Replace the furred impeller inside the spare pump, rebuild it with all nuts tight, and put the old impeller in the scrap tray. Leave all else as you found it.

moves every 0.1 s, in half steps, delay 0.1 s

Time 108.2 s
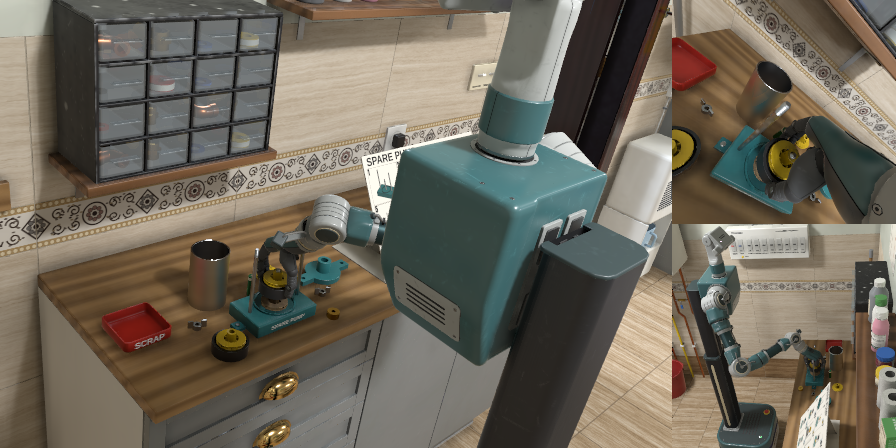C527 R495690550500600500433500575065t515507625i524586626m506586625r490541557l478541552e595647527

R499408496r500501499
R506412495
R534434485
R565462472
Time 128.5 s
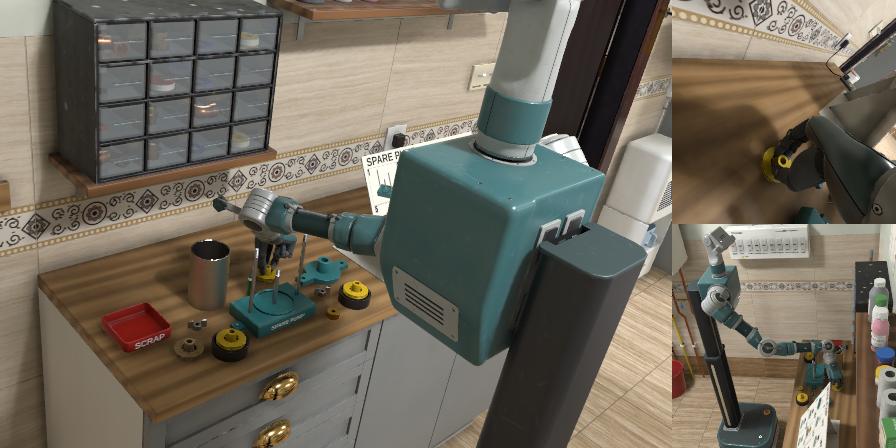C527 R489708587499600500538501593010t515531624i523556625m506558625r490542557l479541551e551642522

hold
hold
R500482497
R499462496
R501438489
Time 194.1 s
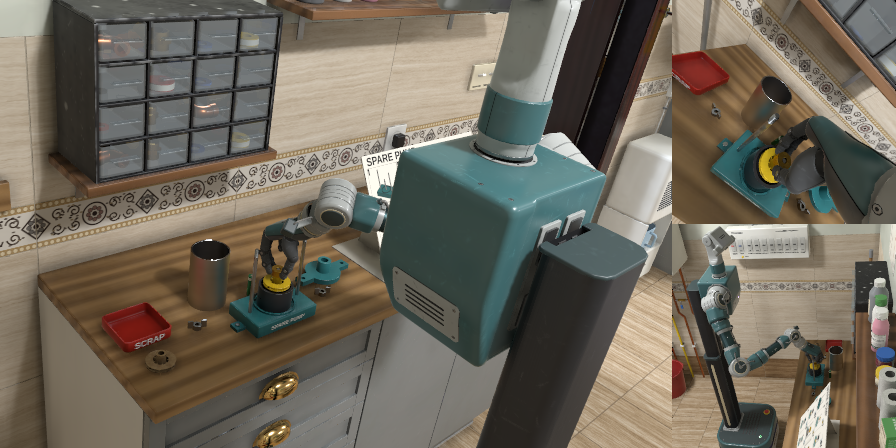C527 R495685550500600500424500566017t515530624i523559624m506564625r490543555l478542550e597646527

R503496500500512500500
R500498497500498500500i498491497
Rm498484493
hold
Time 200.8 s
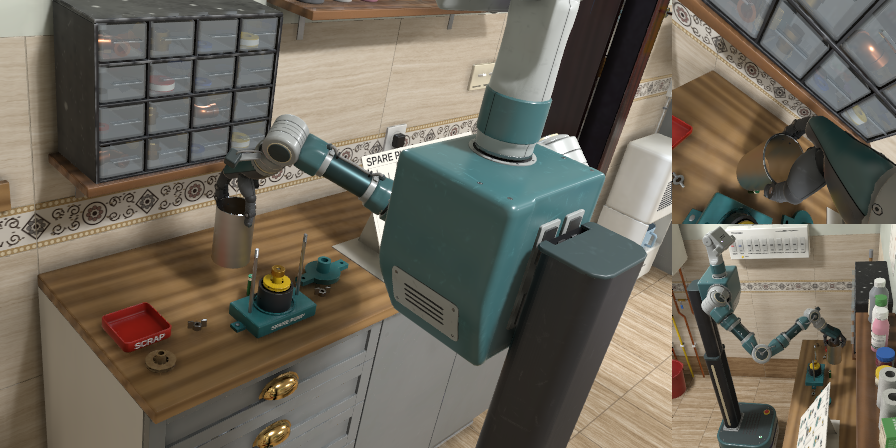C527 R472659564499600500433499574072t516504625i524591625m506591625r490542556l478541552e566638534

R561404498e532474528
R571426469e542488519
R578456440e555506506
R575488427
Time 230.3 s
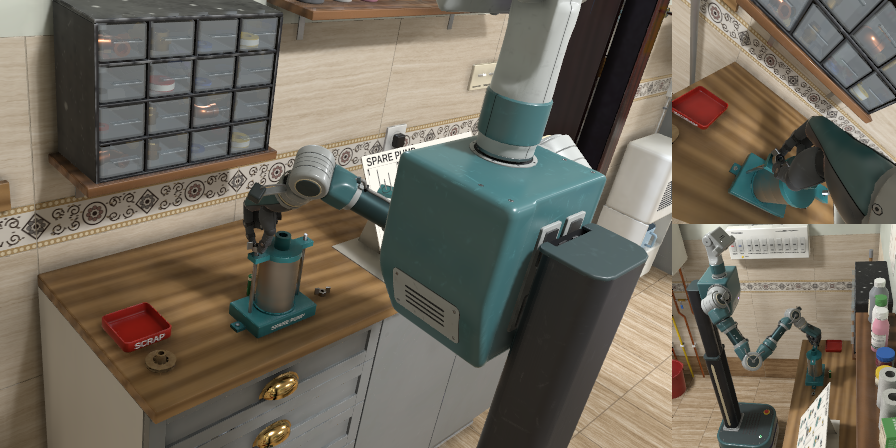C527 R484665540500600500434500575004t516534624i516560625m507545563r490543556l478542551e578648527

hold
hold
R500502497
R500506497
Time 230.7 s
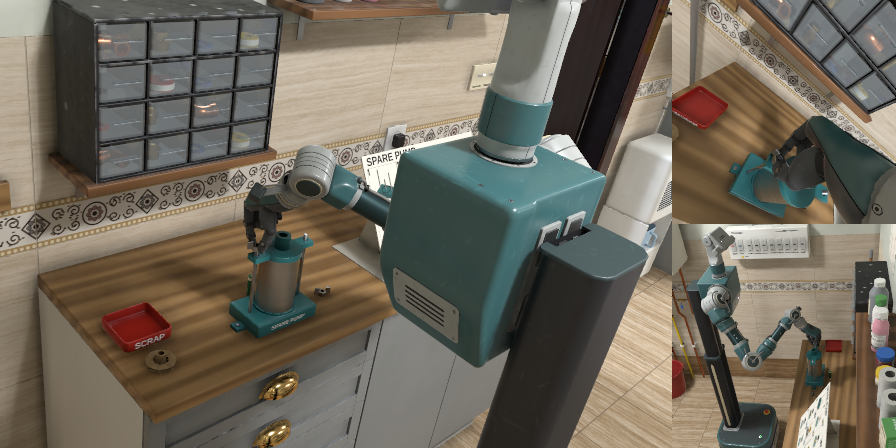C527 R484665540500600500434500575004t516534624i516560625m507545563r490543556l478542551e578648527

R500510497
R503514497500500500500
R500494497
hold
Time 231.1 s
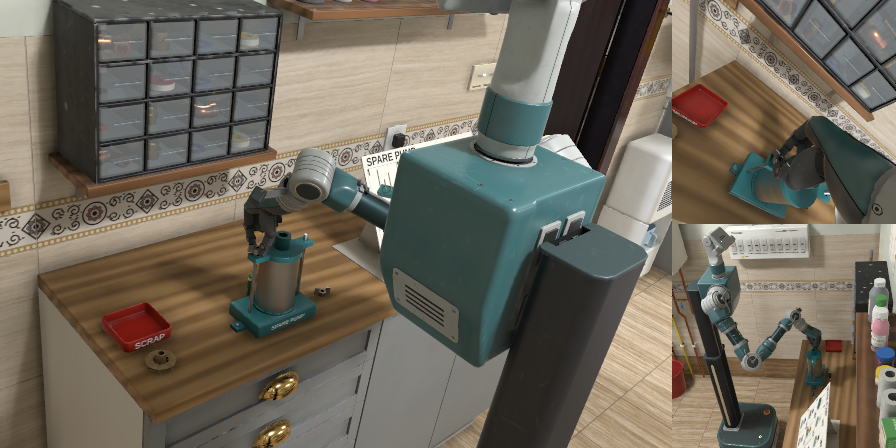C527 R484667540500600500434500575004t516534624i516561625m507545563r490543556l478542551e579648526

Rt500510497
hold
hold
hold
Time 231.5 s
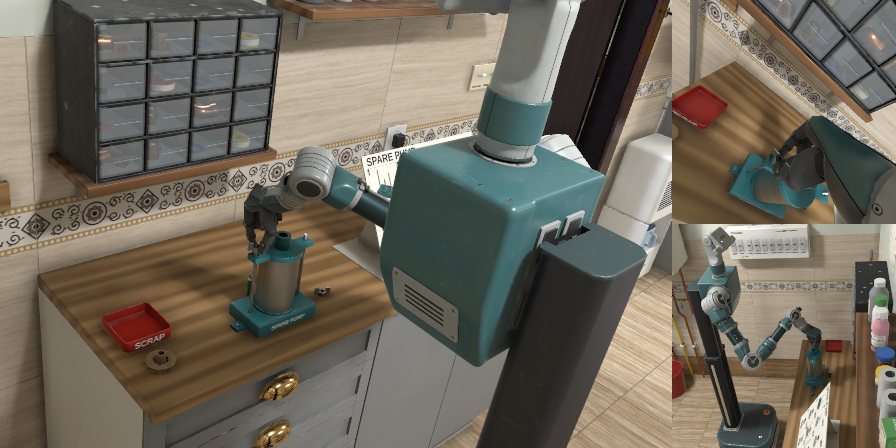C527 R484665540500600500434500575004t516534624i516561625m507545563r490543556l478542551e578648527

R497502500
R496502501
R500502500
R504500499
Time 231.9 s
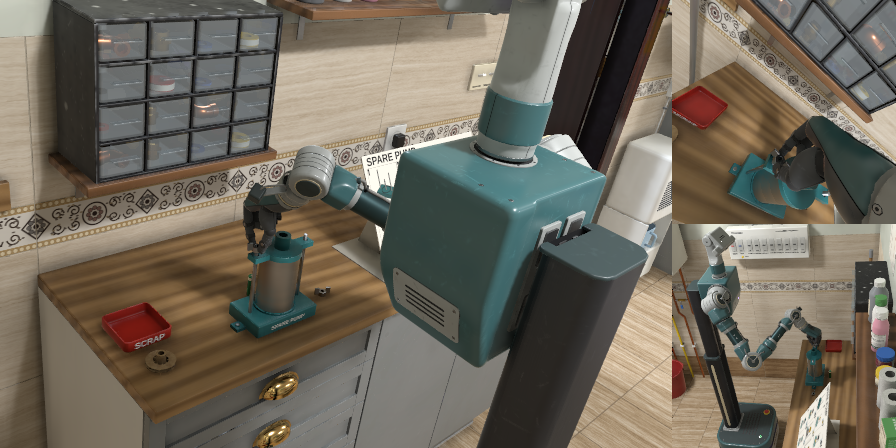C527 R484666540500600500433500575004t515534624i516560625m507545563r490543556l478542551e578648527

R506500498
R508498494
R507498489
R505500488
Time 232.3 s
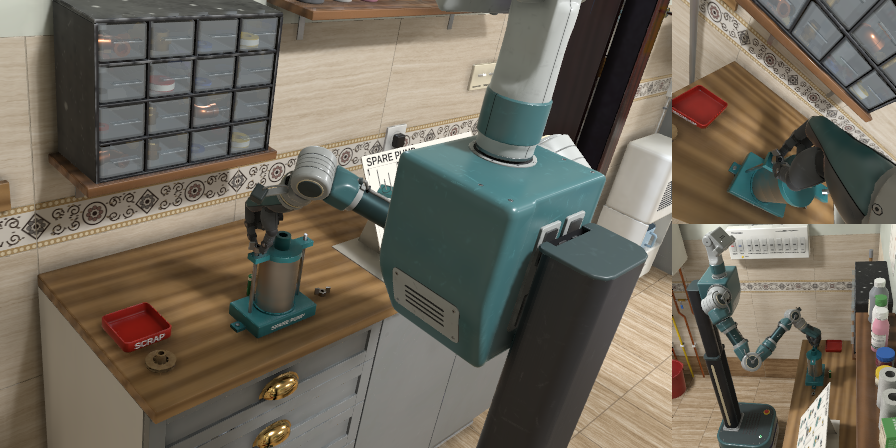C527 R485666540500600500434500575004t516534624i516561625m507545563r490543556l478542551e579648527

R503500487
R500500487
R495500488t500507498i502485496
R494500492
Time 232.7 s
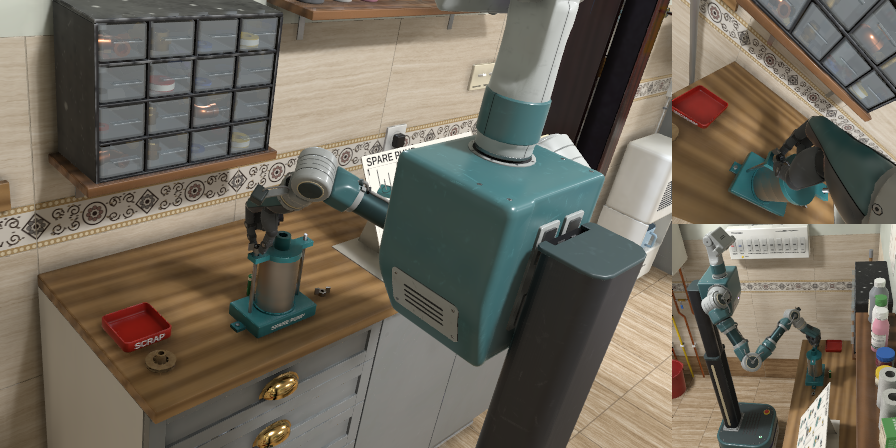C527 R485666540500600500434500575003t516536623i515563626m507545563r490543556l478542551e579648526

R492500496
R494500500
R499500498
R503500497t501510497
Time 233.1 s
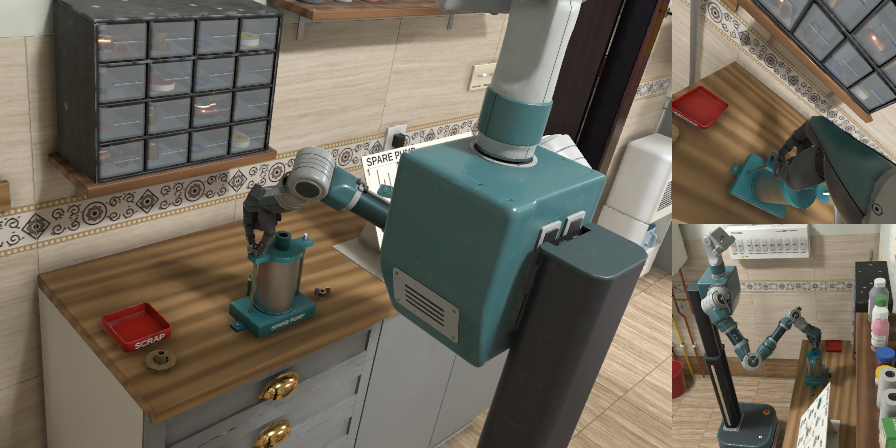C527 R484666540500600500434500575004t515534624i515561626m507545562r490543556l478542551e578648526

R505500496
hold
hold
hold
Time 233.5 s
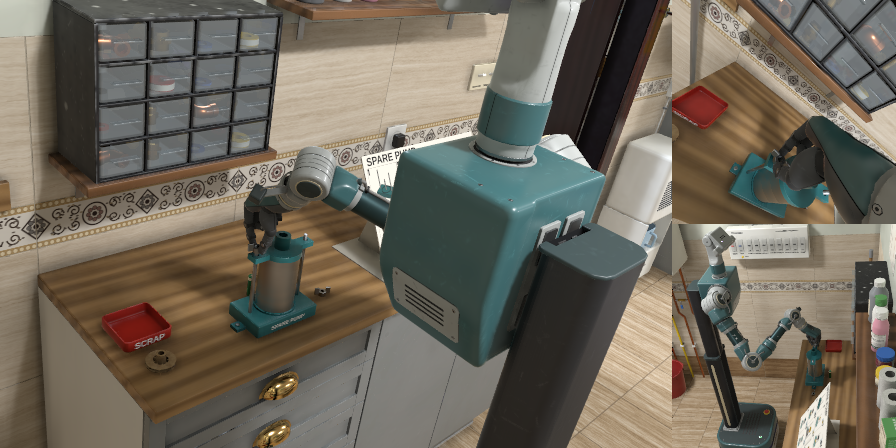C527 R484666540500600500433500575004t515534624i515561626m507545562r490543556l478542551e578648526

R502500496
R502502496
R502506496
R502508496
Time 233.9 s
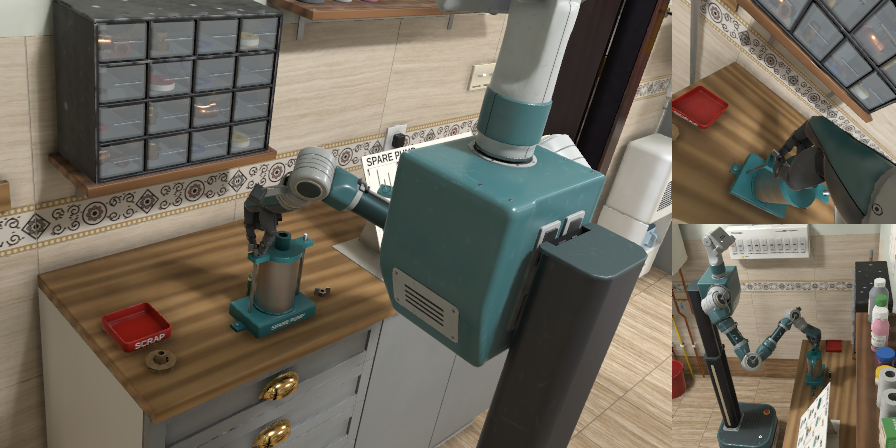C527 R484666540500600500433500575004t515534624i515561626m507545562r490543556l478542551e578648526

R502510496
R500508494
R500498497500500500500
R500498494
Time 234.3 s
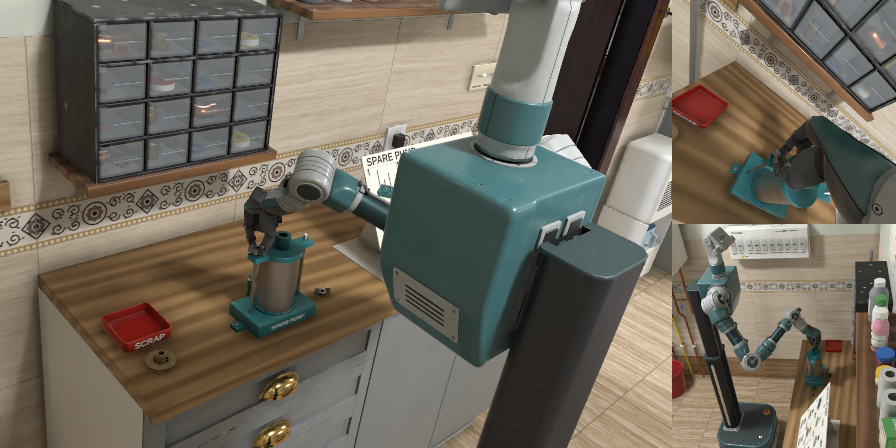C527 R484667540500600500434499575003t515535624i515561626m507545562r490543556l478542551e579649526

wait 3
Rt502509498i502486495
Rt502508498i502487496
Rt501503499i501494498
Rt500500499i500501500
Rt500499500i500501500
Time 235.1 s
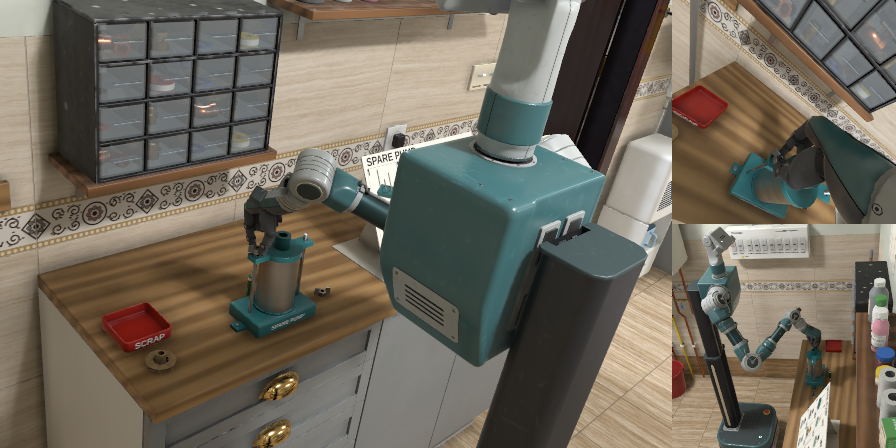C527 R484667540500600500434500575004t515534624i515562626m507545563r490543556l478542551e579649526

Rt500498500i500501500
Rt500497500i500501500
Rt500496500i500503499
Rt500490500i500509499m500499505r500498504l501498504
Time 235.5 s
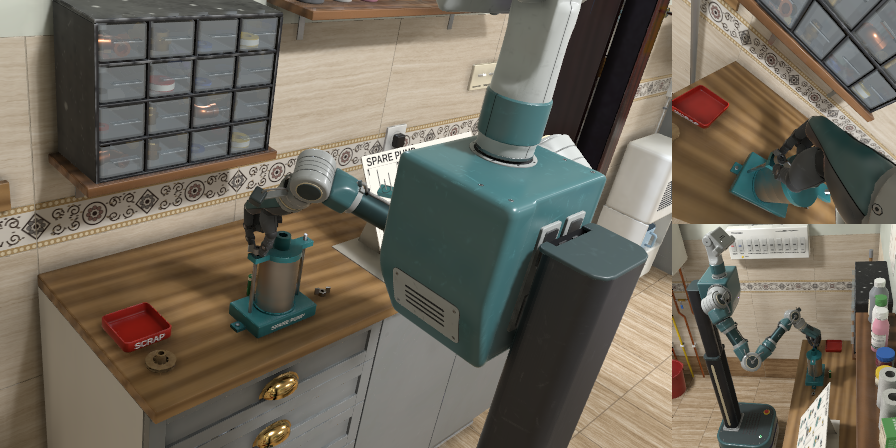C527 R484667540500600500433500575008t515532624i515565626m507545563r490543556l478542551e579649526

Rt500489500i500511499m500499504r500499504l500499503
Ri500507500m500498507r500498507l501498506
Rt500495500m500499507l500499503
Rr500499505l500500503
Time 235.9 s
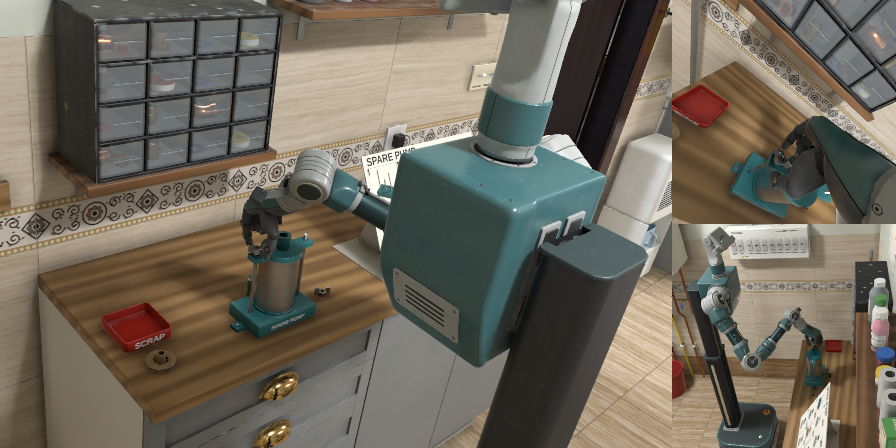C527 R484667540500600500433500575023t515521624i515575625m507543569r490541562l478540556e579649526

Rm500501504r500500502l500500502
R513500494r500500502
R531504487500498500500
R540504485l501500501
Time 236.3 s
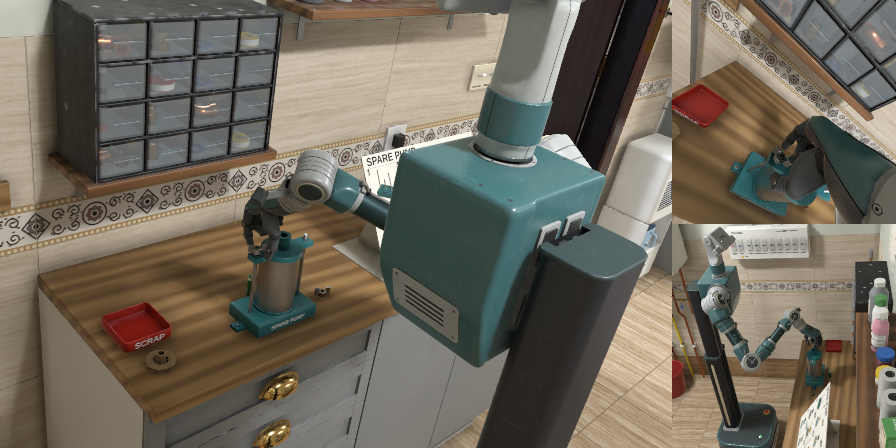C527 R486667539500600500433500575025t515519624i515575625m507544574r490540565l478540558e579649526

R538502486
R530500483i500497500
R520500478
R508500472i500495500
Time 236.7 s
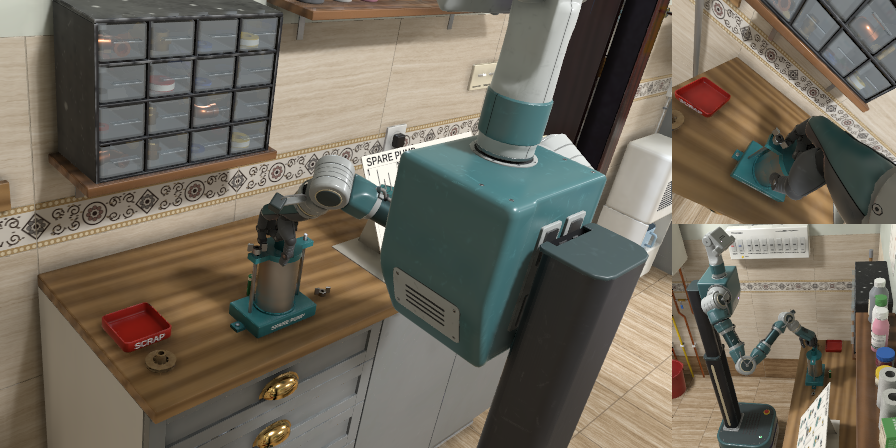C527 R493667537499600500433500574027t515519624i515578626m507544574r490540566l479540559e587649525

R498500470i501494499
R484500472i501493499
R474500478i501493499
R466500484i502494500
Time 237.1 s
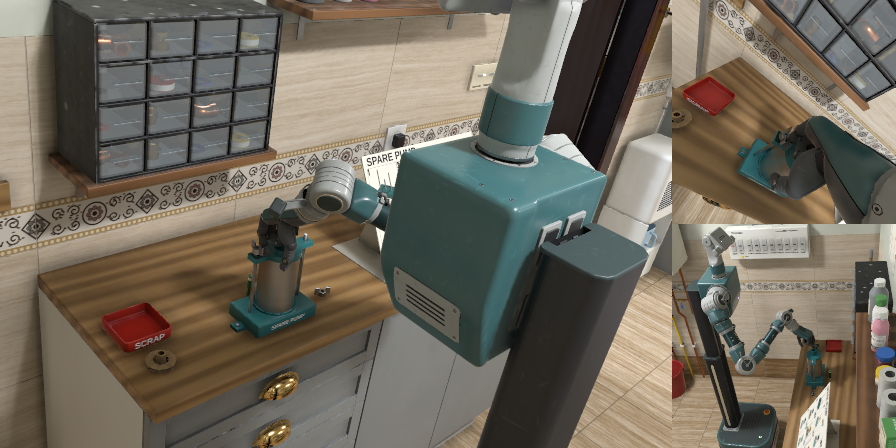C527 R492667533500600500434500575025t515519624i514574625m507544574r490540566l479540559e586651524

R461500491i502498500
R462500501
R469500516i500505501
R485500523i500507501
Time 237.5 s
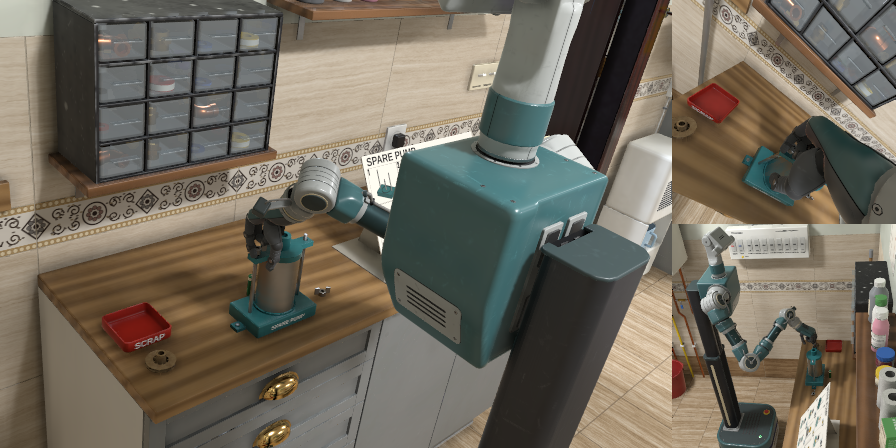C527 R485667532500600500433500574021t515519624i516567624m507544574r490540566l479540559e579651523

R501498526i499507501
R514498522i499507501
R523498518
R531500508i499504500
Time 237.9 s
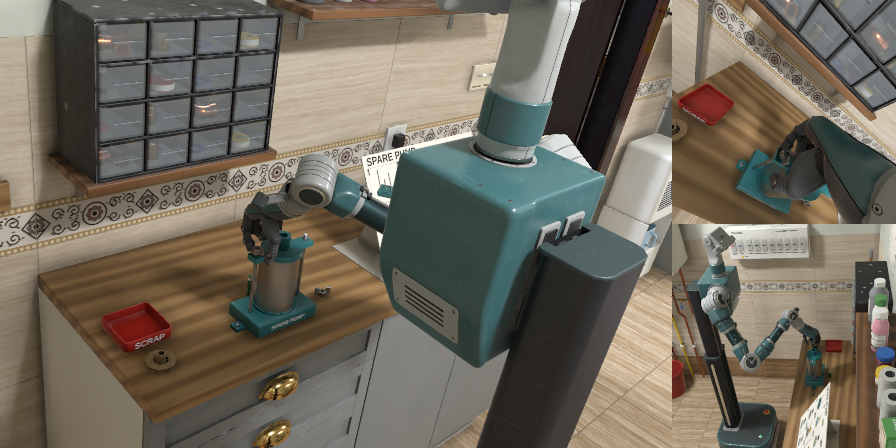C527 R486667537500600500433500574025t515519624i516574626m507544574r490540566l479540559e579650524

R535500502
R535500492
R530500483i498495499
R518500475i499493499
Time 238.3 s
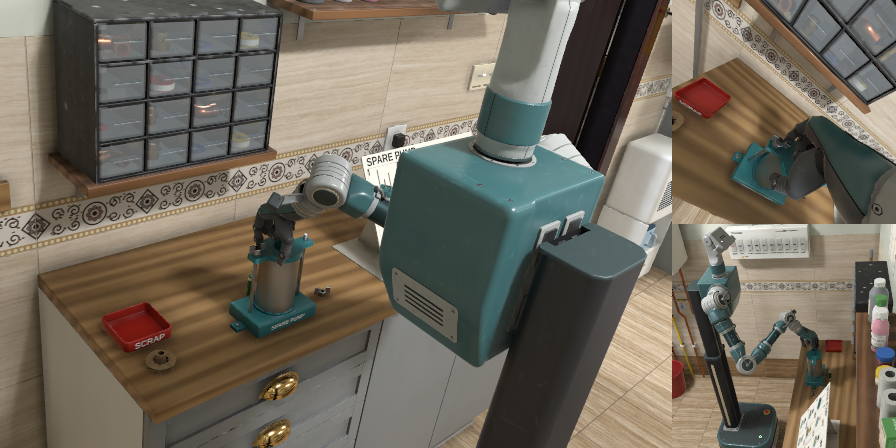C527 R492667538499600500433500574028t515519624i515581626m507544574r490540566l479540559e586650525

R506500469i500492499e500502497
R491500468i501492500
R481500474i501492500
R470500480i501492500
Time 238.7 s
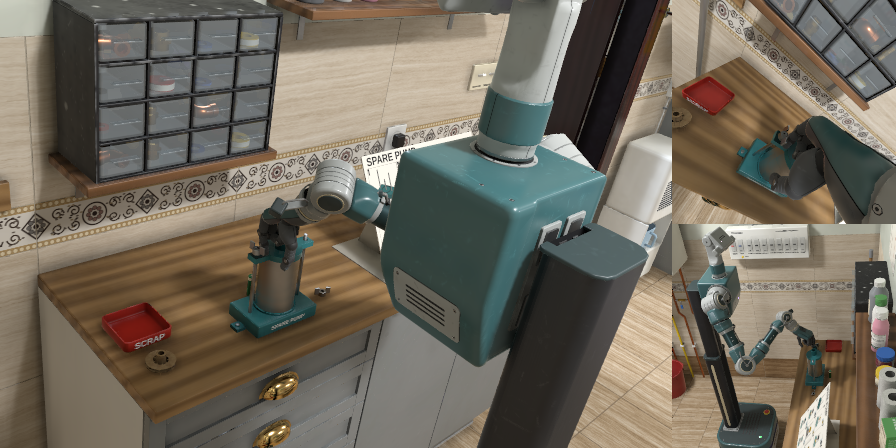C527 R493667533500600500433500575026t515519624i514576625m507544574r490540566l479540559e587650524

R462500485i502495500
R461502494
R465502505i501502500
R477502519i500505501
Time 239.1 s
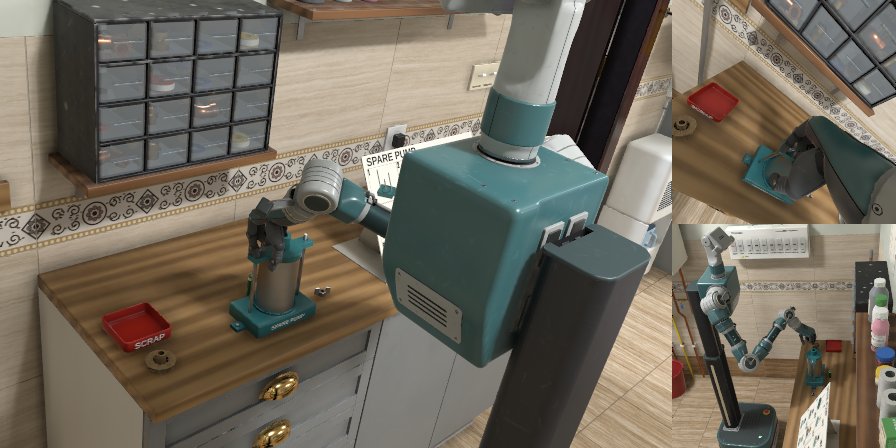C527 R486667532500600500433500574021t515519624i516567625m507544574r490540566l479540559e580651523

R492498525i500506501
R508498525i499507501
R518498521i499507500
R526500512i499506500
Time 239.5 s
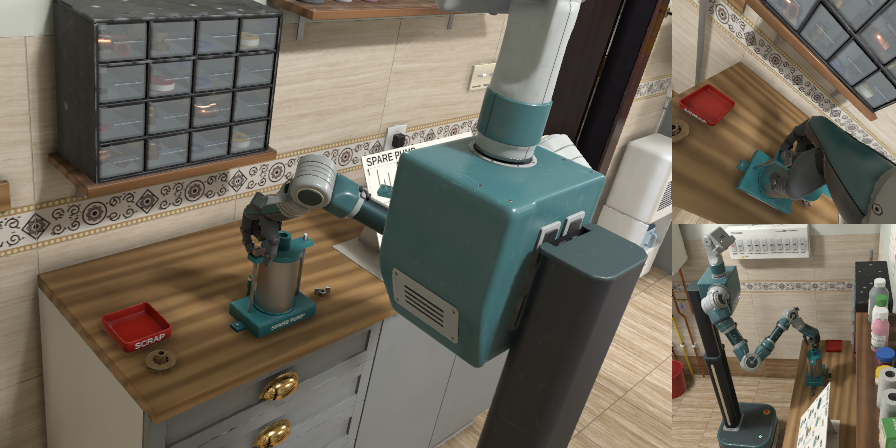C527 R485667536500600500433500574024t515519624i516573626m507544574r490540566l479540559e579650524

R534500506
R537500498i499500500
R535500489
R526500478i499495499
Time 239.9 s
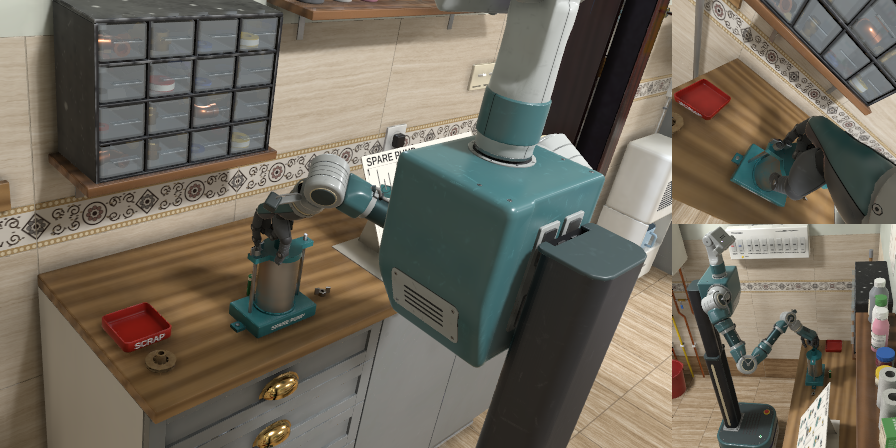C527 R491667538499600500433500574028t515519624i515581626m507544574r490540566l479540559e585650525

R512500471i499493499
R497500469i500492499
R486500470i500492500
R476500478i501492500
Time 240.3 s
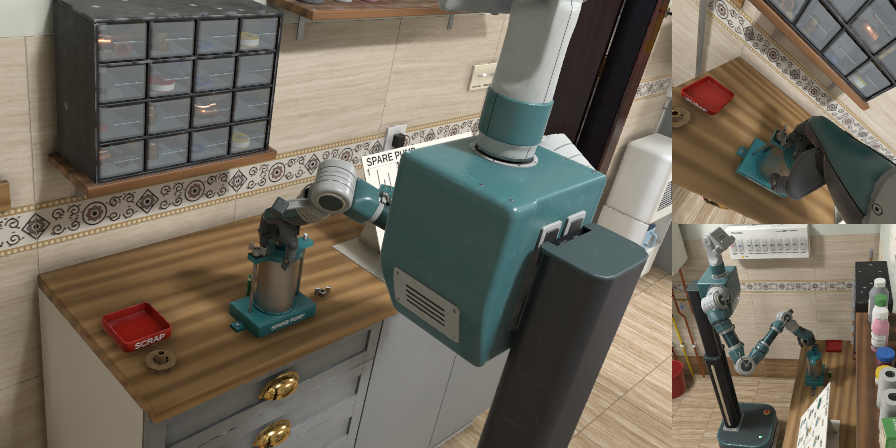C527 R493667534500600500433500574027t515519624i513578625m507544574r490540566l479540559e587651524

R467500483
R463502490i501496500e467496504
R462502498i501499500
R469504513i501503500
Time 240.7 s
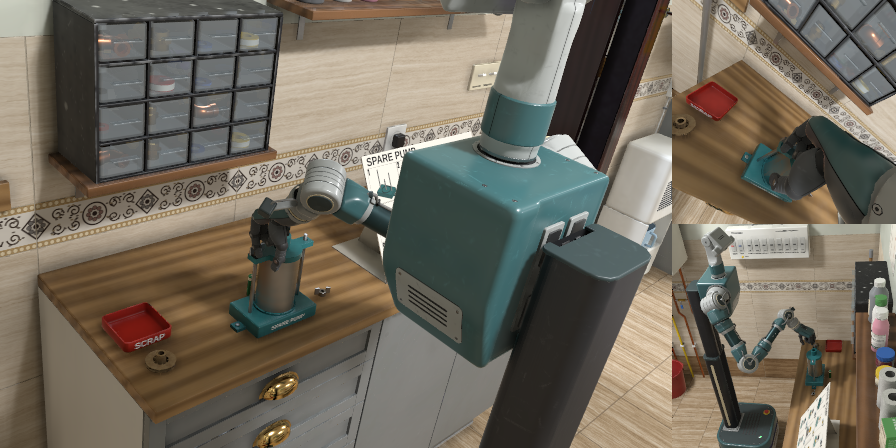C527 R488667532500600500433500575021t515519624i515567625m507544574r490540566l479540559e581651523

R481502521i501505501
R498498525i500506501
R512498524i499507501
R523498518i499506500
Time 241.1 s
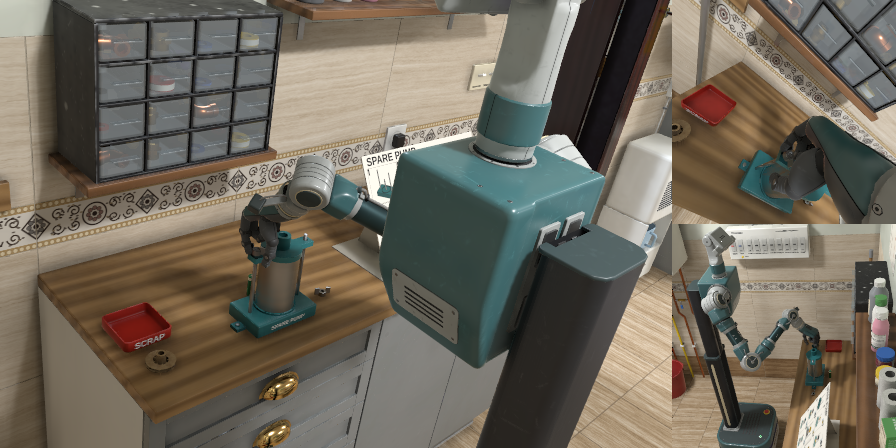C527 R484668536500600500433500574023t515519624i516571625m507544574r490540566l479540559e579650524

R532500510i499505500
R537500503
R537500495
R530500483i499496499
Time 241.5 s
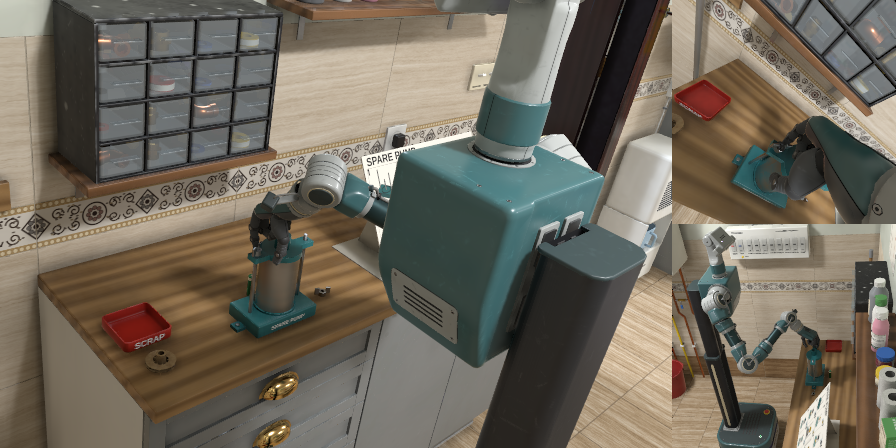C527 R490668538499600500433500574028t515519624i516580626m507544574r490540566l479540559e584649525

R521500475i499494499
R507500471i499492499
R493500470i500492500
R480500473i501492500
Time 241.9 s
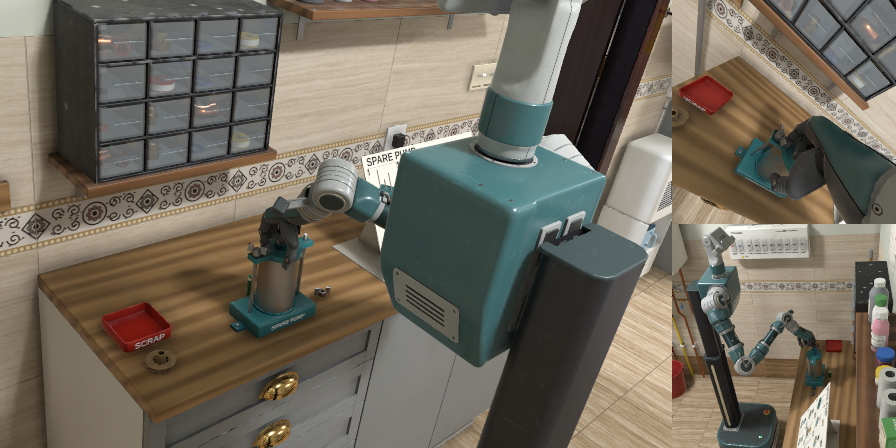C527 R494668534499600500433500574027t515519624i513578625m507544574r490540566l479540559e588650524

R472500479i502492500
R466500487
R462502495
R465502505
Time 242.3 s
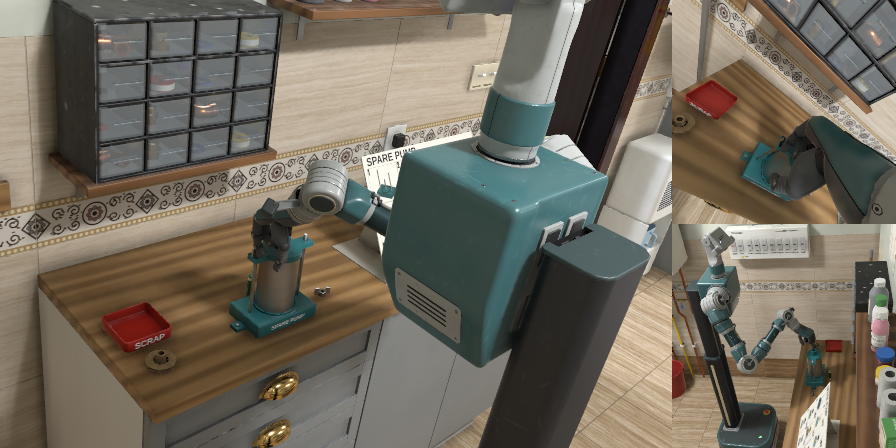C527 R489667532499600500433500575022t515519624i515568625m507544574r490540566l479540559e582651523

R474504516i501504501
R488502523i500506501
R503500526i500507501
R517498520i499507500
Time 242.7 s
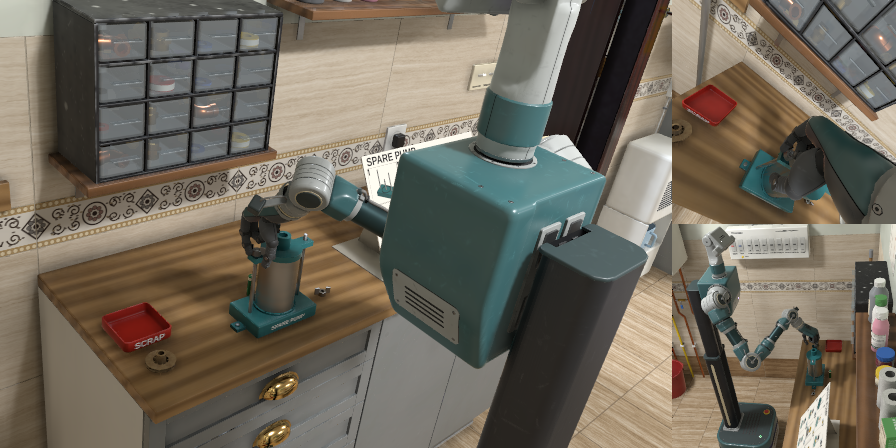C527 R484668535500600500433500574022t515519624i516569625m507544574r490540566l479540559e578651524

R526498515i499506500
R533498509i499504500
R537500500
R532500489i499498500e528496502
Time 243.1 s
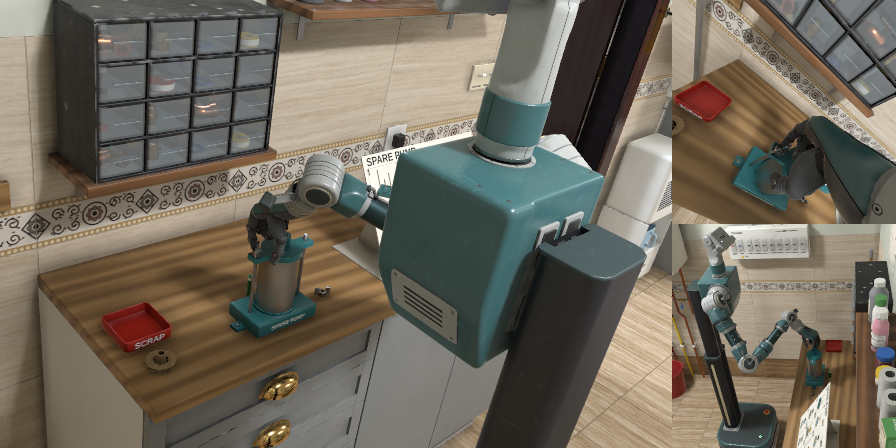C527 R489668538499600500433500574027t515519624i516579626m507544574r490540566l479540559e583650525

R522500479i499495499
R512500480i499493499
Ri499492499
R502500490i500491500
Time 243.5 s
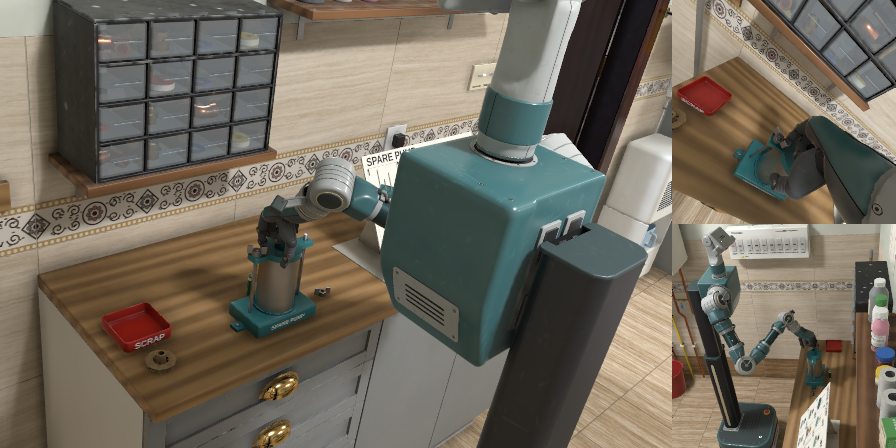C527 R493668536499600500433499574028t515519624i514580625m507544574r490540566l479540559e587650525

Ri501491500
Ri502491500
Ri502492499
hold
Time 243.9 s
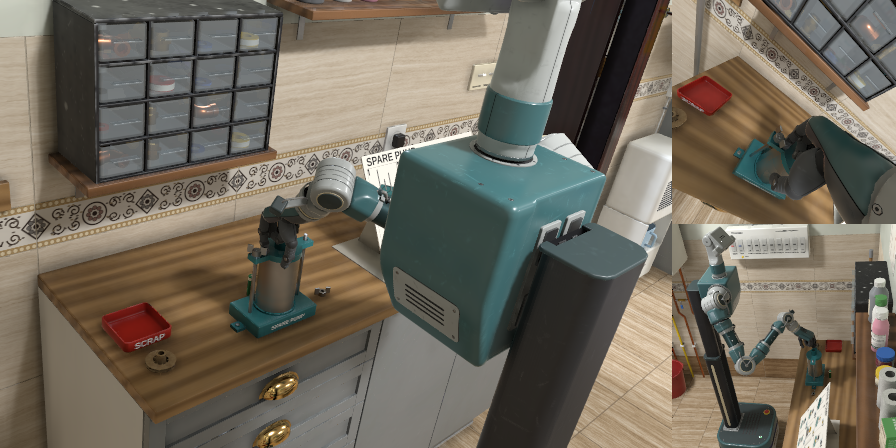C527 R493668536500600500433500574026t515519624i514576626m507544574r490540566l479540559e587650525

Ri501493499
R499498496
R498494504
R496486511
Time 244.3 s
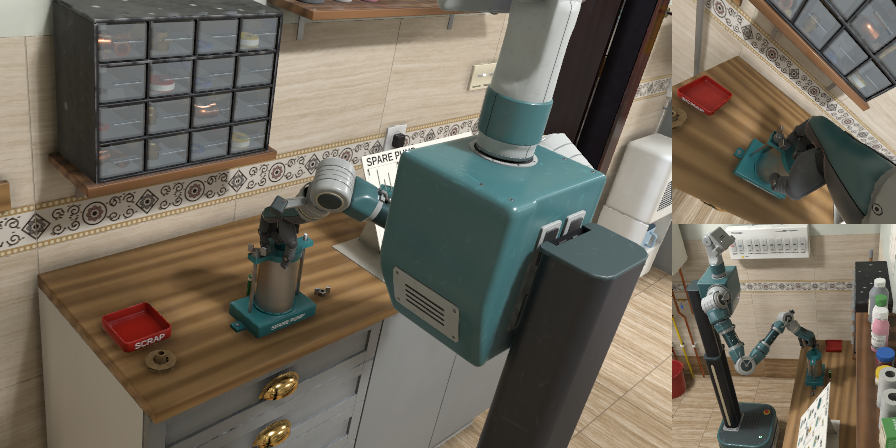C527 R493668536500600500433500574024t515519624i515572625m507544574r490540566l479540559e587650525

R496476508
R500468503i500502500
R502460499i500505501
R507456505t500503501i499502501
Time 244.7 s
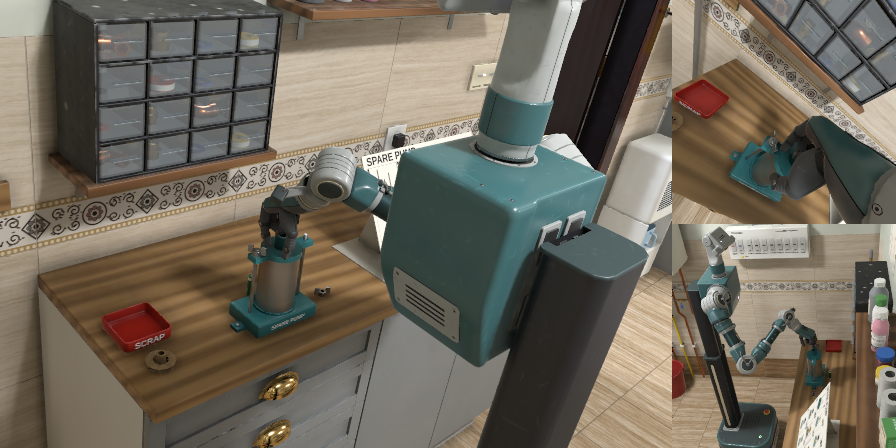C527 R493663538500600500433500574023t515519624i515570625m507544574r490540566l479540559e586648526

R522456526t500504500i500496500
R541468552t500501500i500499500
R556496570t500501500
R564522577
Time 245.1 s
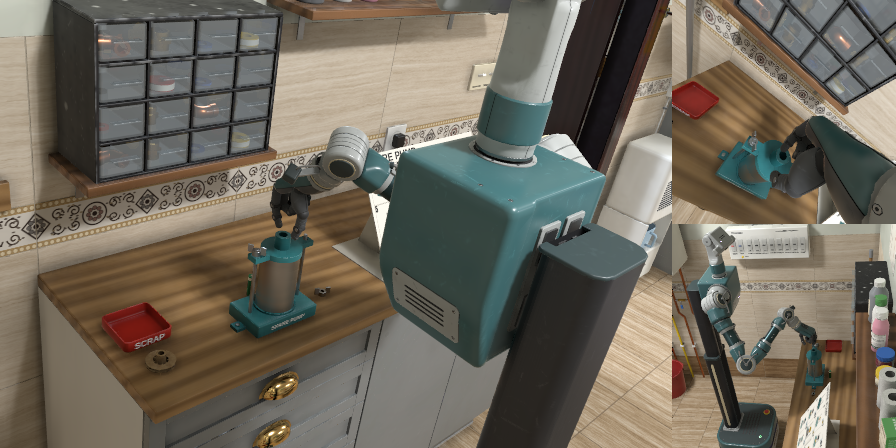C527 R498656545500600500433500574020t515522624i515570625m507544574r490540566l479540559e588645530

R567536580
R564538579
R563540578
R560546575
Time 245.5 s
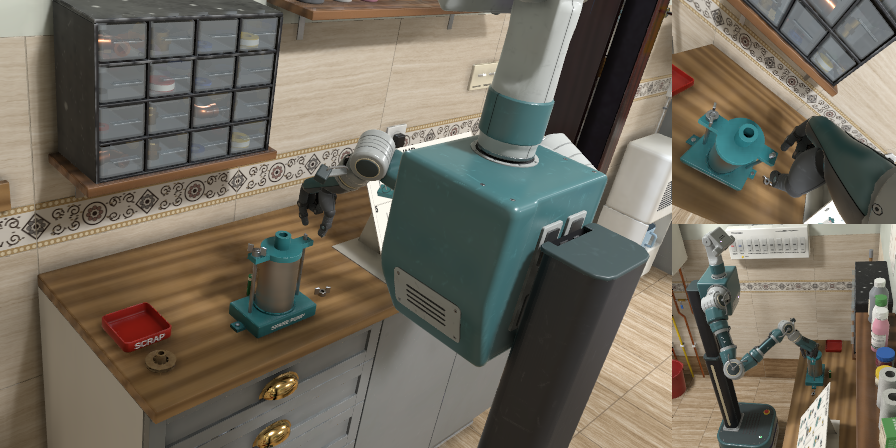C527 R512663562500600500433500574020t515522624i515571626m507544574r490540566l479540559e604641531

R552562566
R541582549
R523602528
R508610509
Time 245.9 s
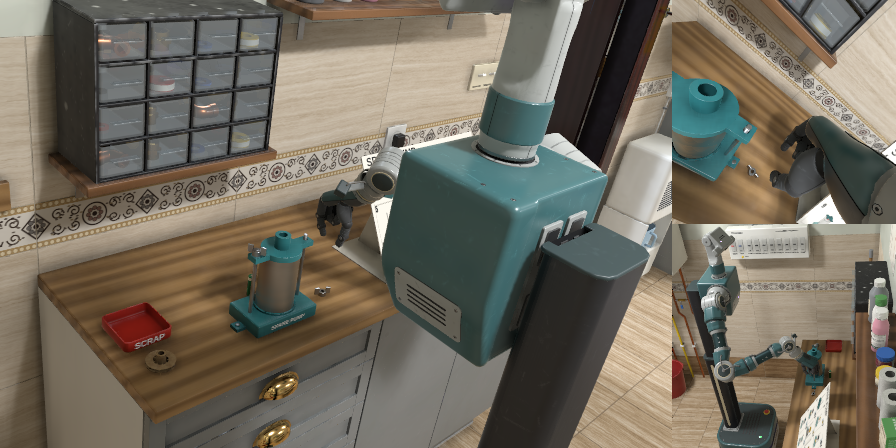C527 R522677574500600499433500574020t515522624i515571626m507544574r490540566l479540559e615639529

R500610497e495526475
R500598497
R500576497
R500548497
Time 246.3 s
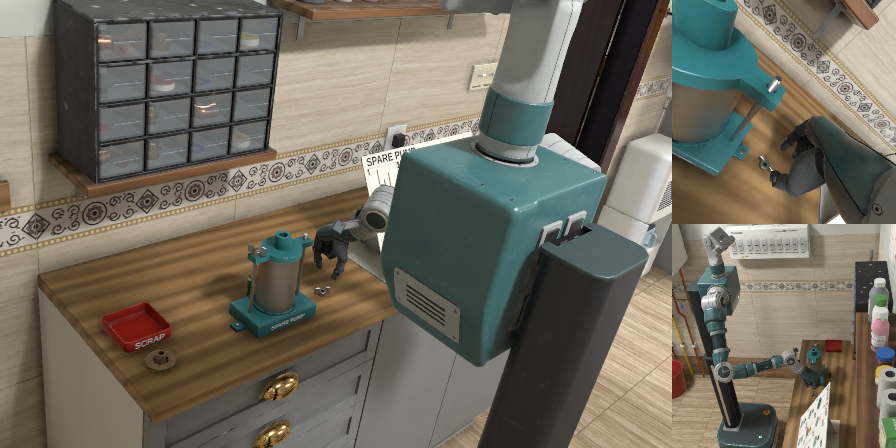C527 R522698575500600499433500574020t515522624i515571626m507544574r490540566l479540559e615644524

R499522496
hold
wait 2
R499500498
R497502500502500499500
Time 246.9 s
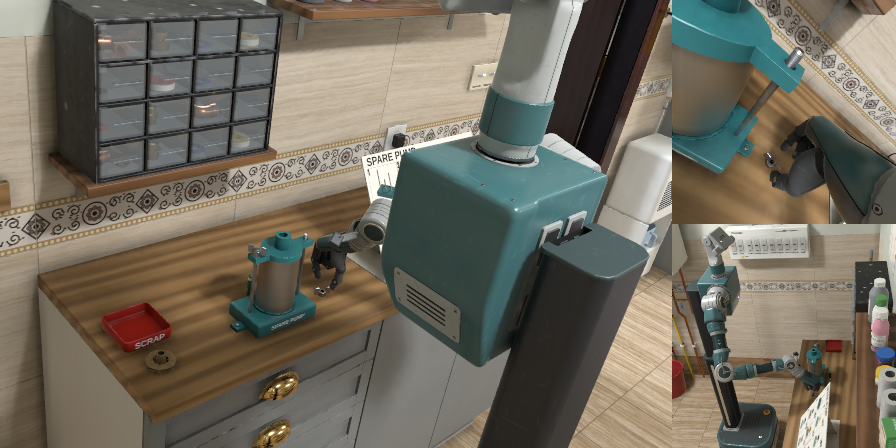C527 R522702575499600500433500574020t515522624i515571626m507544574r490540566l479540559e614646522

R496504498
R496506498
R496506498
R499508498
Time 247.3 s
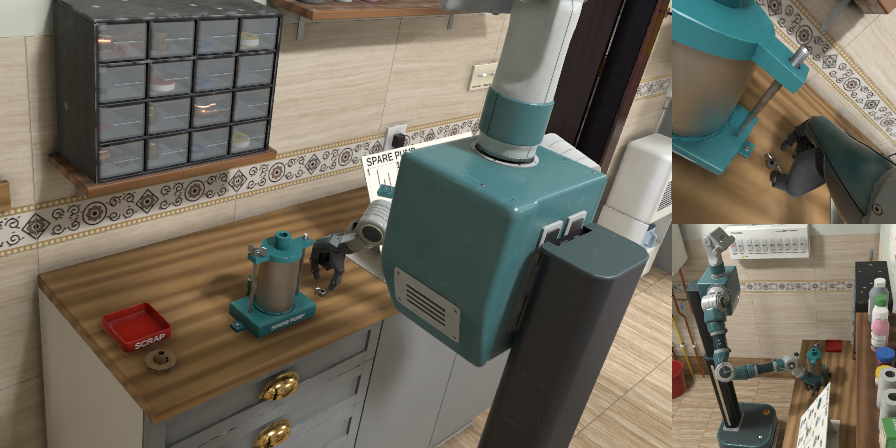C527 R521703575500600500433500574020t515522624i515571626m507544574r490540566l479540559e613646522

R500508497
R500510497
R500510497
R500510497
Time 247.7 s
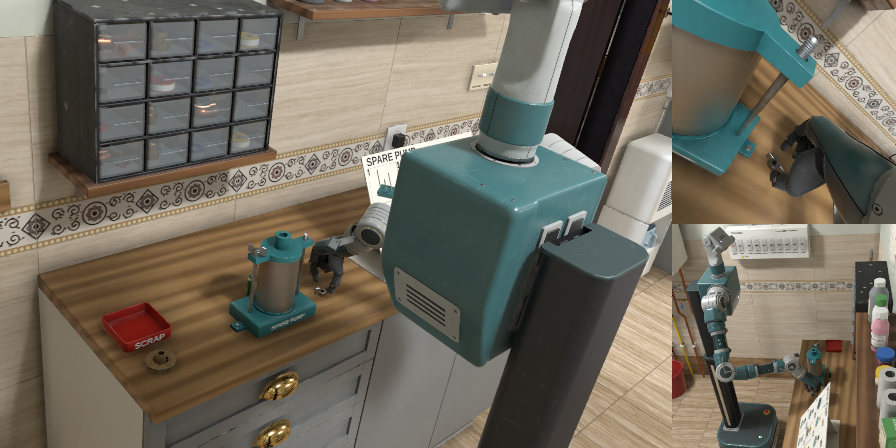C527 R521705575500600500433500574020t515522624i515571626m507544574r490540566l479540559e612647521

R500510497
R500510497
R500510497
R500510497
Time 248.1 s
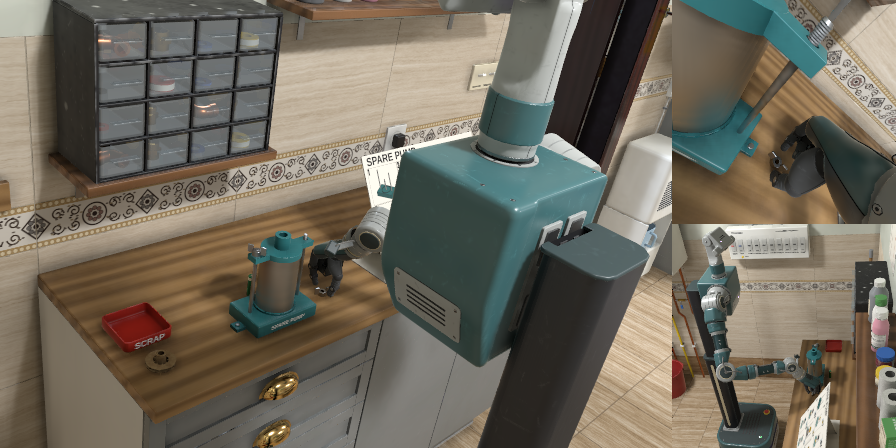C527 R521708575500600500433500574020t515522624i515571626m507544574r490540566l479540559e612648521

R500510497
R500510497
R500508497
R500498497
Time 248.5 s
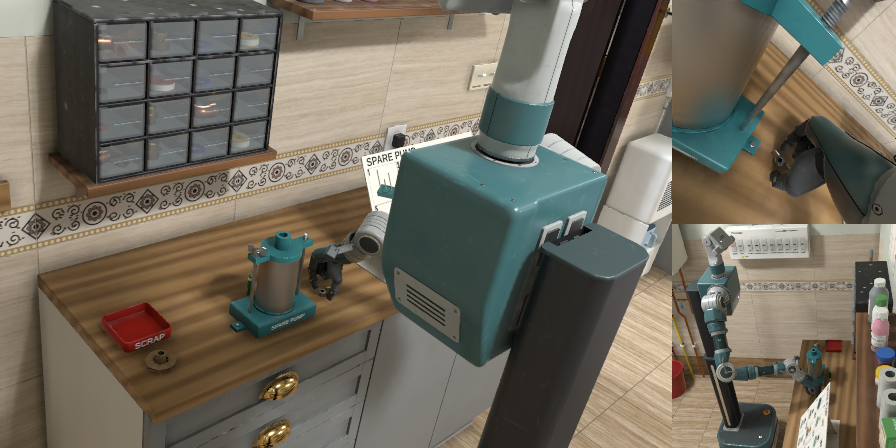C527 R521710575500600500433500574020t515522624i515571626m507544574r490540566l479540559e611648520

hold
hold
hold
hold
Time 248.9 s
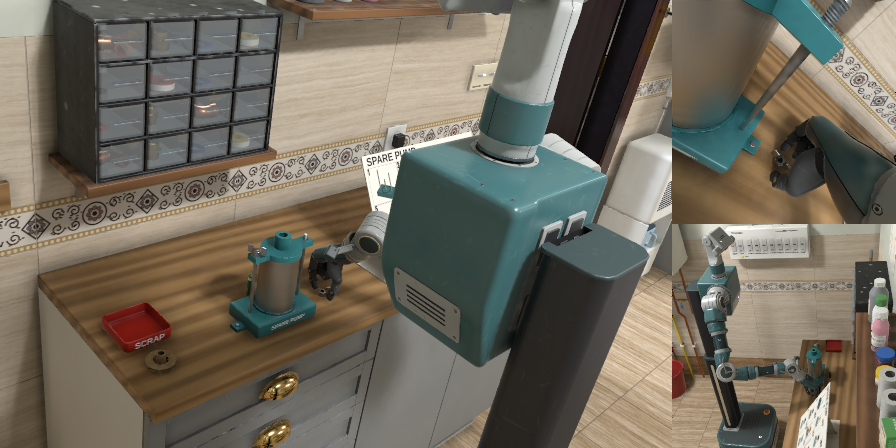C527 R521710575500600500433500574020t515522624i515571626m507544574r490540566l479540559e611648520

hold
Ri500499500
Rt501505500i500495500
Rt500505500
Rt500505500i500494500
Rt500504500i500494500
Rt500504500i500494500
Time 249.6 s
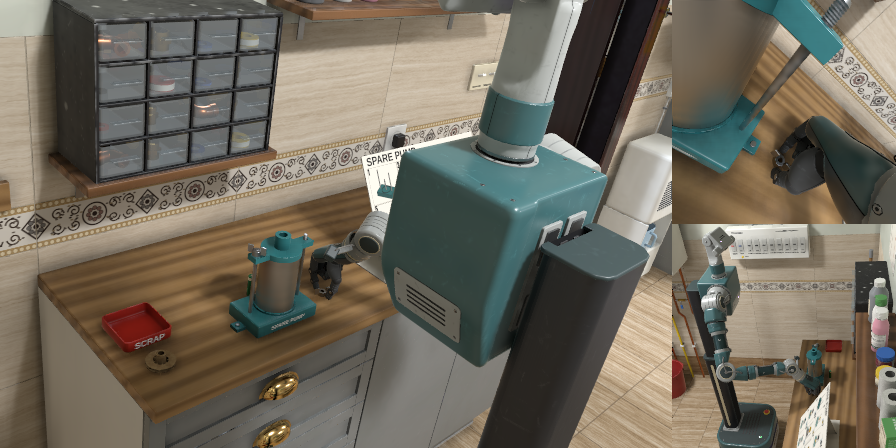C527 R521710575500600500433500574013t515527624i515566626m507544574r490540566l479540559e611648520

Rt500504500i500494500
Rt500504500i501494500
Rt500505500i501493500
Rt500503499i501496498
